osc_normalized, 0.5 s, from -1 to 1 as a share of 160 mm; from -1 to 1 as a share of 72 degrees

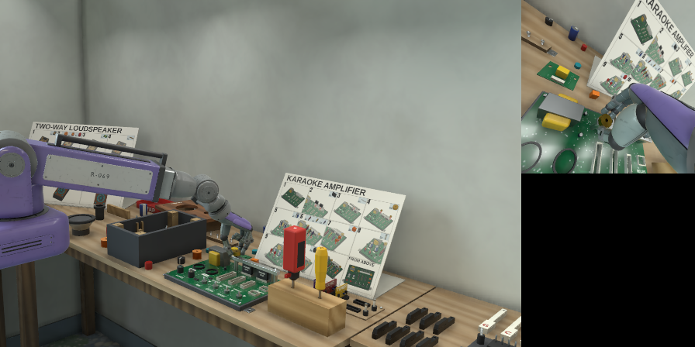R 612 -185 77, 0 0 -100, 96 -27 0, 21, tips 15 30 122, 24 67 123, 6 65 123, -8 28 65, -17 31 56. Base. Camera -519 -1331 646, 72 67 -21, 69 -73 3

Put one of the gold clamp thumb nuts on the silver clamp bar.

[-0.002, 0.002, 0.000, -0.001, 0.001, 0.669, 0.41, -0.002, -0.023, 0.001, 0.001, 0.023, 0.001, 0.002, 0.033, 0.000, 0.001, 0.001, 0.016, -0.001, 0.000, 0.014, 0.000, 0.000, 0.000]
